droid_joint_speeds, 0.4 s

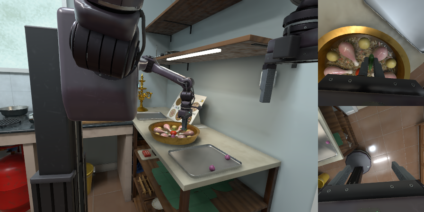R joints -13 139 28 113 -73 45 139, 420 -291 374, 0 0 -100, 0 -100 0, 110. L joints 104 65 -124 97 -68 3 -104, 454 380 92, 0 0 -100, -70 -71 0, 13. Torso joints 779. Base. Camera 120 -542 410, 17 97 -19, 99 -16 5

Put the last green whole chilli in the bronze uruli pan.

[0.01, 0.00, 0.00, 0.00, -0.01, 0.01, -0.01, 0.00, -0.37, -0.04, 0.04, -0.37, 0.28, 0.01, -0.37, 0.89, -0.003, 0.000, 0.000, 0.000]
